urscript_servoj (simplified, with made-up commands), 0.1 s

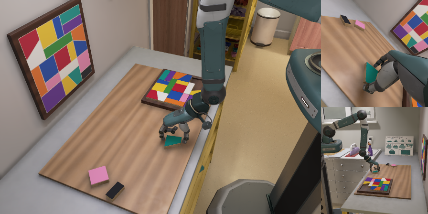R joints 4 61 128 -45 5, 475 -10 36, 0 5 -100, 99 -14 0, 41, tips 15 8 124, 15 85 126, 6 43 75. Torso joints 763. Base. Camera 492 621 746, 3 -75 -66, -100 -5 0
servoj([0.0678, 1.0590, 2.2267, -0.7874, 0.0890])
rq_move(145)
set_thumb([0.015, 0.008, 0.124])
set_index([0.015, 0.085, 0.126])
set_middle([0.006, 0.043, 0.075])
set_torso([0.763])
set_base([0.000, 0.000, 0.0000])

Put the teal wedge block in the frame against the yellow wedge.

servoj([0.0681, 1.0613, 2.2238, -0.7869, 0.0891])
set_thumb([0.015, 0.010, 0.124])
set_index([0.015, 0.084, 0.126])
set_base([0.000, 0.000, -0.0004])
